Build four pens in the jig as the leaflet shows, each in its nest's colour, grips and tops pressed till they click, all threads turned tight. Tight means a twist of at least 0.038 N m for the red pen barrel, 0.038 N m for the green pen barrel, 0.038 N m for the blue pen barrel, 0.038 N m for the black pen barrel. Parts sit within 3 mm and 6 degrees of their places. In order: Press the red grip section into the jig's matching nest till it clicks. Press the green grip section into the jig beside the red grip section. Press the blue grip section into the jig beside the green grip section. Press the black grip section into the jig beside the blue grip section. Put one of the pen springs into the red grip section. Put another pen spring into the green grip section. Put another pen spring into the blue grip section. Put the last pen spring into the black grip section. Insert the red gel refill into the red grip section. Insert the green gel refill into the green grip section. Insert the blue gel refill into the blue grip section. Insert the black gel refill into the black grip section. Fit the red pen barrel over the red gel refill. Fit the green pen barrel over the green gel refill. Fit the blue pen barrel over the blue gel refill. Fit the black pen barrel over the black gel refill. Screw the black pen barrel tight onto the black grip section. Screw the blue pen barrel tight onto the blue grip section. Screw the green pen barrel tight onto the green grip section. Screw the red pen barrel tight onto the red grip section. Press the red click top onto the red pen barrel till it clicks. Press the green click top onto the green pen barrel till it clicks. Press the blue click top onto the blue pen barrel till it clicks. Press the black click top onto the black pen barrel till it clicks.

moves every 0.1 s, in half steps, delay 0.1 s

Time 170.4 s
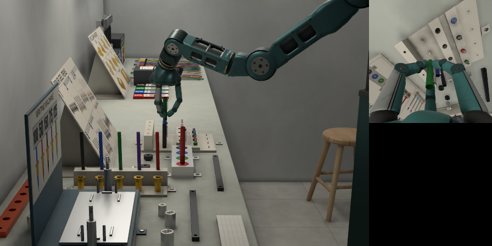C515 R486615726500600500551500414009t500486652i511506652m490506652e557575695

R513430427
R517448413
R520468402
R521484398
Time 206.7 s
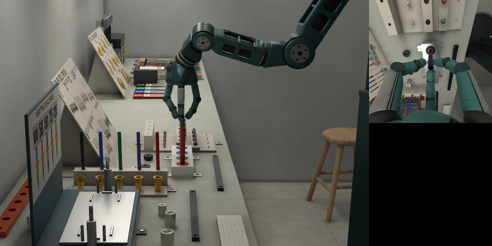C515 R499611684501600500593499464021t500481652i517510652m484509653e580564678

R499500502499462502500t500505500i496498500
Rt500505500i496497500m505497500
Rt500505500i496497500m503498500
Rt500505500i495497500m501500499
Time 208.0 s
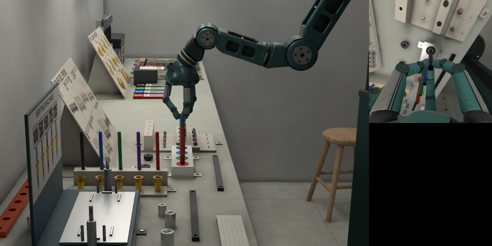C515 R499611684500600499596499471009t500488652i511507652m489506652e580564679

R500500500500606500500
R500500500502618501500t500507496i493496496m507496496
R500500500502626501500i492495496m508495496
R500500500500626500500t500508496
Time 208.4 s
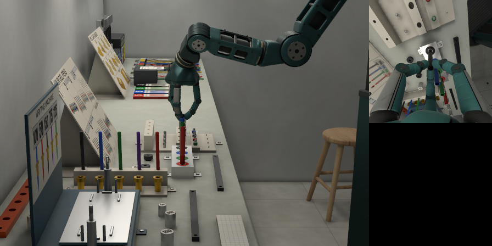C515 R499611684500600500545500410008t500488652i511506652m490506652e572559674

R500500500500624500500m508495496
R500500500501626498500t500506498i494496497m506496497
R500500500501626498500t500502499i498499499m502499499
R500500500501610498500t500499500i501500500m499500500
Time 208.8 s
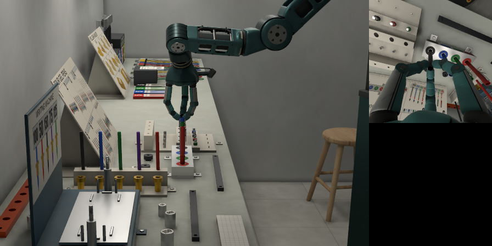C515 R498611684500600500458500409009t500487652i511506652m489506652e557545673

R502500501501540498500i501501500m499501500
R502500501500462500500t500498500i502501500m498501500
R502500499499406502500t500498500i502501500m498501500
R502498499500384500500t500496500i503502500m497502500
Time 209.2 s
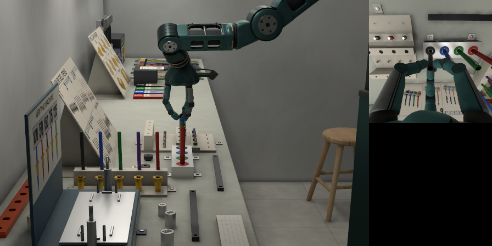C515 R498611684500600499467499406014t500485652i513508652m487507652e558547673

R502500501500376500500
R501502502500374500500m497502500
R501502502500376500500
R501500502501376502500
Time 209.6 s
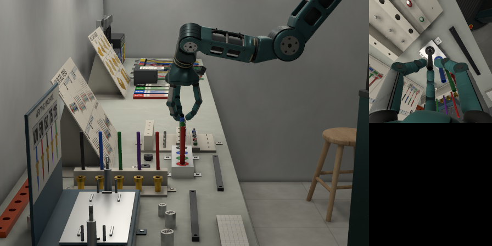C515 R499611684501600499552499415020t500482652i516509652m484509652e573559675

R502500501499376502500
R502500501499382502500t500503500i498499500m502499500
R499498502501420502500t500505500i496498500m504498500
R499500504501470502500t500505500
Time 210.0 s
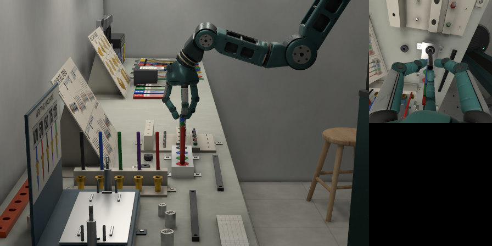C515 R499611684500600500597500475016t500484652i514508652m485509652e581564679

R500502500500528500500t500505500i496498500m504498500
R502502499499574498500t500501500i496498500m504498500
R502500499499604498500t500499500i498499500m504498500
R500500500500618500500t500502499m501499499
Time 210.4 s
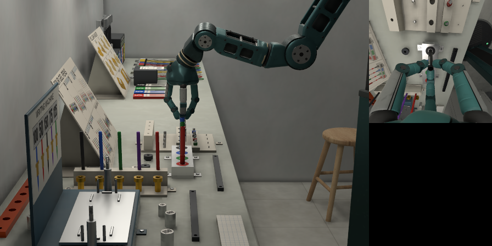C515 R499611684500600499579499438011t500486653i512507653m489507653e578562677

R500502500502624501500t500507497i495497497m504497497
R498500499502626499500t500510496i491495495m508495495
R498500499501626498500i491494495m509494495
R498500499500624500500t500506497i493496496m507496496
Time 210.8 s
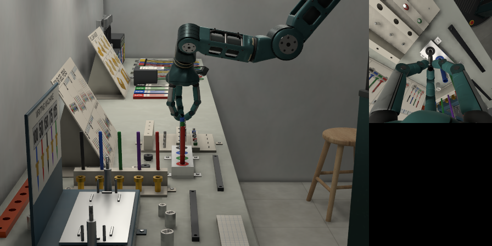C515 R499611684500600500513500401008t500488652i511506652m489506652e569556674

R500498500500624500500t500502499i498499499m502499499
R500498500500612500500t500499500i501500500m499500500
R500498500501540498500t500498500i501501500m498501500
R500500500500460500500t500498500i502501500m498501500
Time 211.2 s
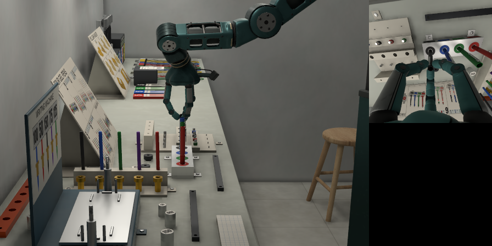C515 R499611684500600500438500422011t500486653i512507653m488507652e553542674

R501500498500406500500t500497500i502501500m497501500
R502500499500386500500t500495500i504502500m496502500
R502500501500378500500t500496500
R501500502500374500500
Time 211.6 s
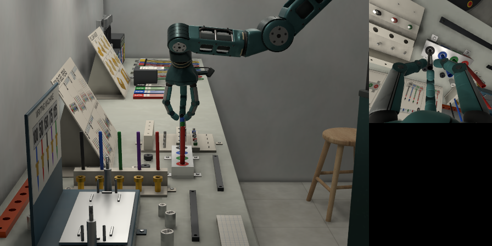C515 R499611684500600499510499401020t500481653i515509652m485509652e566554673

R501500502499374502500
R501500502499376502500
R502500501501376502500
R501500502501382502500t500503500i497499500m502499500
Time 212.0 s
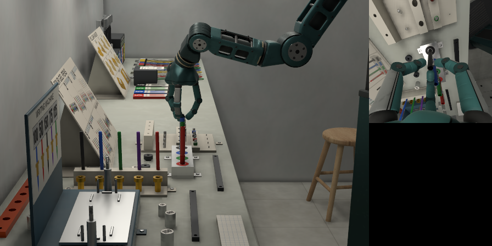C515 R499611684500600499584499446021t500481653i516509653m484509652e578563677

R501500502501420502500t500506500i496497500m504498500
R499500502500464500500
Rt500506500i495497500m504498500
R500500500500498500500t500506500i495497500m504498500
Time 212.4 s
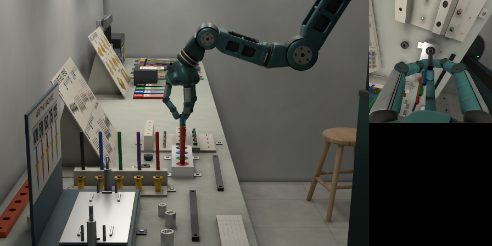C515 R499611684500600500598500480013t500486653i513507653m487508652e581564679

Rt500501499i500500499m504498500
Rt500503498i496497497m503498498
Rt500506497i491495495m507496496
Rt500507497
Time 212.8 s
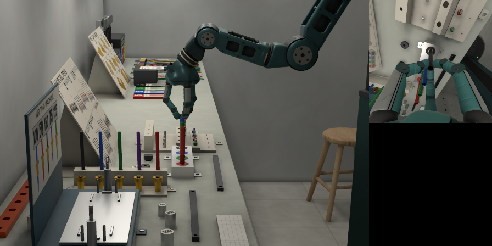C515 R499611684500600500598500480009t500488653i512507652m489507652e581564679

R500500500500522500500i492496496
R500500500500558500500
R501500498501590498500
R501500498501610498500m507496496
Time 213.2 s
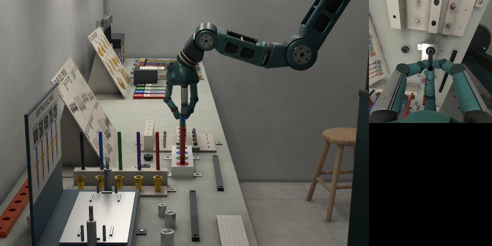C515 R499611684500600500585500447008t500488653i511506652m489507652e579563677

R501500498500622500500t500507497i492495496
R500500500500626500500t500508496i491495495m509495495
R500500500500626500500
R498500499500626500500
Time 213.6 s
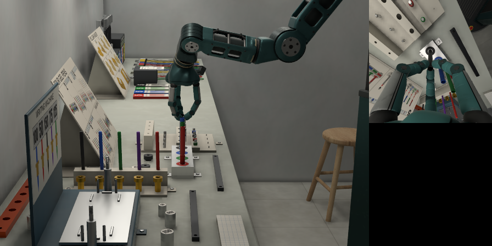C515 R499611684500600499513499401008t500488653i511506652m489506652e567555673

R498500499501624498500t500504498i495497498m505497498
R498500499501624498500t500500501i500500501m500500501
R500498500501580498500t500499500i501501500m499501500
R499500502500500500500t500499500i501501500m499501500
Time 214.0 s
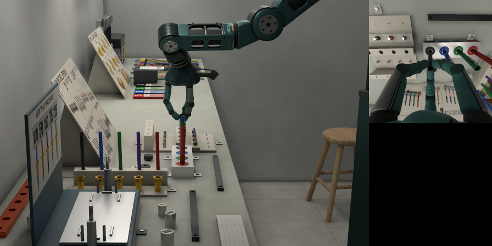C515 R499611684500600500442500418010t500487653i512507653m488507653e555543674

R500502500500430500500t500498499i502501499m498501499
R502500499500392500500t500497499i502501499m497501499
R502498499500380500500t500494500i504503500m496502500
R502500501499376502500t500496500
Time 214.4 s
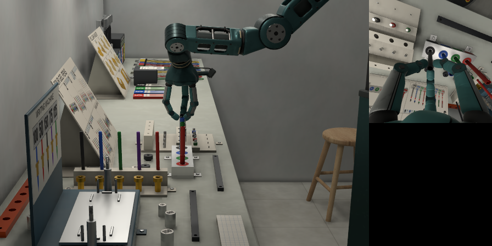C515 R499611684500600500500500400017t500483653i514508652m485508652e564552673

R501502502499376502500
R501502502500374500500
R502500501502376501500
R502500501501376502500
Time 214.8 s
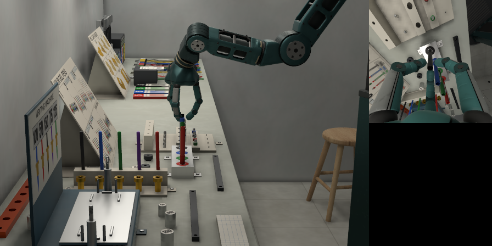C515 R499611684501600500577499436022t500481653i517510653m484509652e577562676

R499500502499400502500t500506500i495497500m504498500
R499500502499444502500
R499500502500498500500t500506500i495497500m504498500
R502502501501552498500t500506500i495497500m504497500
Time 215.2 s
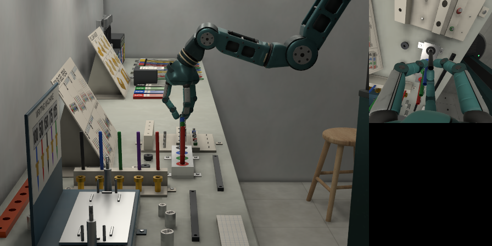C515 R499611684500600500597500475013t500486653i513507653m487508653e581564679

R502500501501592498500t500501500i495497500m501500500
R501500498500614500500t500502499i497499499m502499499
R500502500500622500500t500506497i494497496m506496497
R498500499500624500500t500510495i491495494m510494494
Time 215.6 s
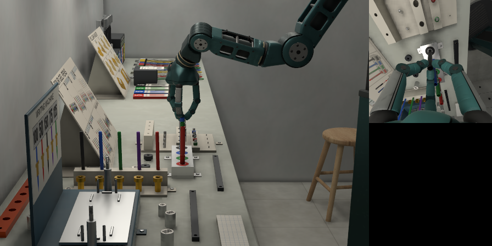C515 R499611684500600499555499416010t500487653i510506653m488507653e574560675

R498500499500626500500t500510495
R498500499500624500500
R498498499501624498500t500504498i496497498m504497498
R500498500501624498500t500499500i499500500m500500501
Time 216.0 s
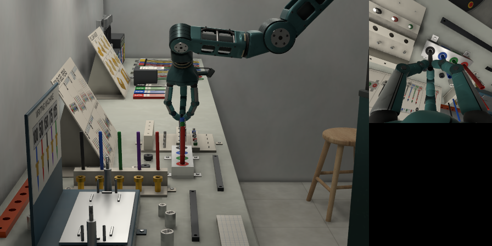C515 R499611684500600499470499405008t500487653i510506653m489506652e559548673

R500498500502580499500t500499500i501500500m499501500
R501500502500500500500t500499500i501501500m498501500
R500500500500430500500t500498500i502501500m498501500
R502500499500392500500t500497500i502501500m497502500
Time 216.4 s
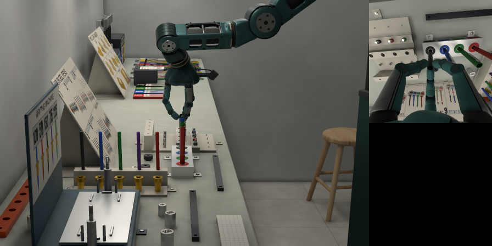C515 R498611684500600500450500414012t500485653i512507653m487507652e554542674

R502500501500378500500t500495499i505503499m496502500
R504500501500376500500
R501500502500374500500
R501502502499374502500
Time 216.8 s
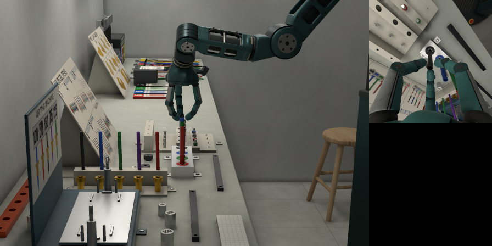C515 R499611684501600499543499410022t500480652i516510652m483510652e571558674

R502500501499376502500
R502500501501376502500
R499500502501400502500t500504500i496498500m504497500
R499502502499442502500
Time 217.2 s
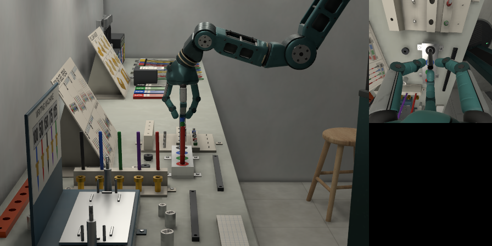C515 R499611684500600500596500471021t500481652i517510652m484509653e581564679

R499500502500478500500t500504500m504497500
Rt500504500i496498500m505497500
Rt500504500i496498500m505497500
Rt500504500i496498500m505497500
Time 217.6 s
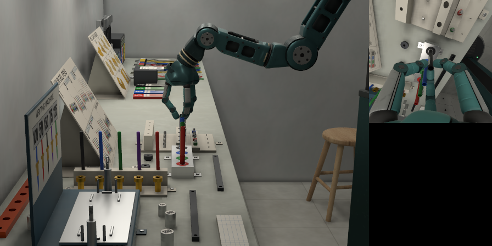C515 R498611684500600500598500480011t500486653i512507653m489507653e581564679

Rt500501499i498499499m503498498
R500500500500510500500t500504497i494496496m507496495
R500500500500526500500t500507496i490494494m510494493
R500500500500556500500
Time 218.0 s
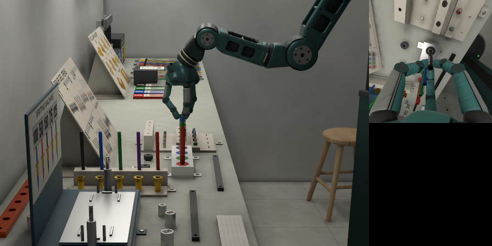C515 R499611684500600500596500472009t500487652i511507652m490506652e581564679

R502500501500590500500i491495495m509495495
R502500501500614500500
R500500500500624500500
R500498500501626498500
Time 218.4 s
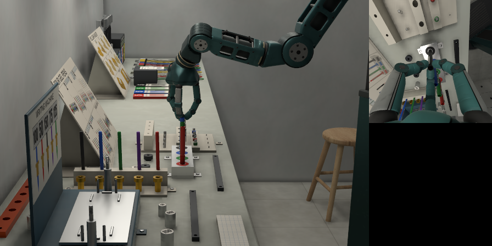C515 R499611684500600499552500415008t500487652i511506652m490506652e574560675

R500498500501624498500
R500498500500624500500t500503499i496497498m505497498
R500498500500626500500t500499500i499500500m501500500
R502498501501592498500i501500500m499500500
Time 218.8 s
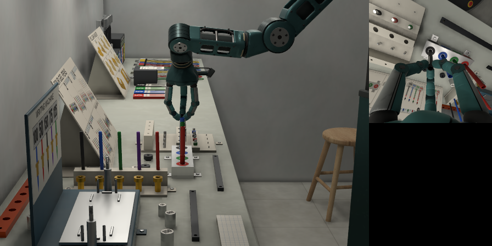C515 R499611684499600499467499406010t500486652i512507652m490506653e559547673

R502498501501530498500t500498500i501501500m499501500
R500500500500466500500i502501499m498501499
R500500500500414500500t500497499i502501499m498501499
R502500499500386500500t500497500i503502500m497502500
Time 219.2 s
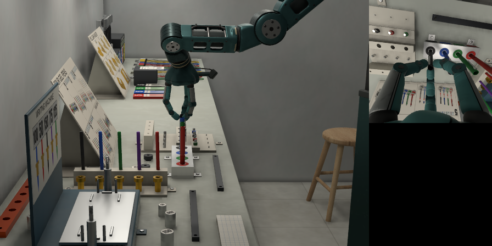C515 R498611684500600499478499402014t500484652i514508652m488507652e560549673

R502500501500376500500m496502500
R501500502501400502500t500503501i497498501m504498500
R501500502501444502500i497498500m504498500
R500500500500480500500t500504500i496498500
